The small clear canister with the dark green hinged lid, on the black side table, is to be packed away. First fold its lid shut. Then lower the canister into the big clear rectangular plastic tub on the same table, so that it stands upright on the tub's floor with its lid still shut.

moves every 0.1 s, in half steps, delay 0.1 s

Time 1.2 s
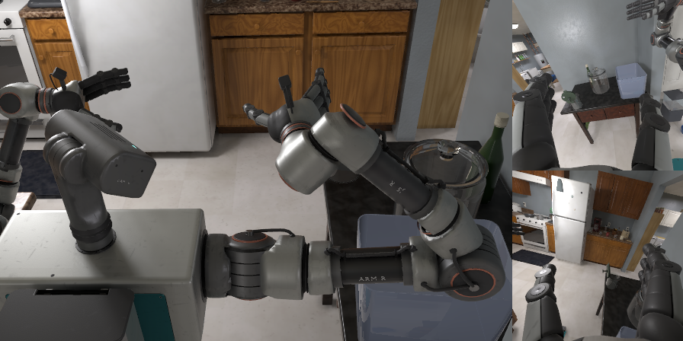C538 R511621463492507599596472510126t500425645i523574647m500574647r477574647e583664397 L416648512600507504502534406126t500576645i523426647m500426647r477426647e325718490

hold
B501500498
B503500492
B505500484
B508500477
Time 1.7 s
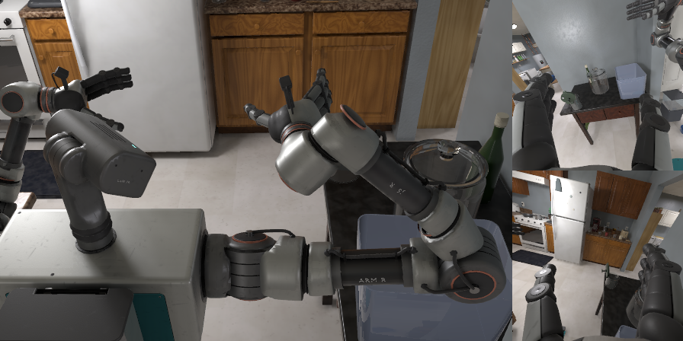C538 R512621462493507600596472508126t500425645i523574647m500574647r477574647e584664396 L418648513600507503500534406126t500576645i523426647m500426647r477426647e326718491

B511500469
B513501462
B516501455
B519501449
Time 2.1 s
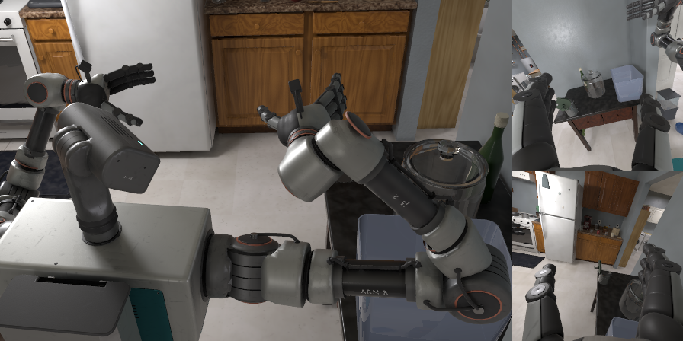C538 R519621458504507600596473498126t500425645i523574647m500574647r477574647e583664386 L430648518599507492490534406126t500576645i523426647m500426647r477426647e336718504

B521503443
B523505438
B525506433
B527507429
